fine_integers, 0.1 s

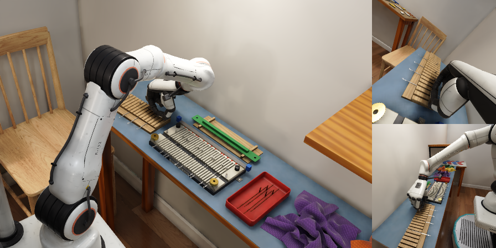R 556 291 17, -1 9 -100, -5 99 9, 0, tips 25 57 154, 27 75 156, 10 61 96, -14 57 87, -30 57 78. Base. Camera -182 -648 936, 53 57 -62, 77 -63 8
55646,29143,1740,802,-31311,-1353,0,2456,5664,15372,2658,7452,15626,953,6126,9648,-1358,5706,8669,-2963,5731,7802,0,0,0

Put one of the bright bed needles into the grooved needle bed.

55653,29142,1743,803,-31307,-1348,0,2553,6227,15113,2748,6950,15375,953,6126,9248,-1458,5806,8269,-2963,5731,7503,18,3,-1
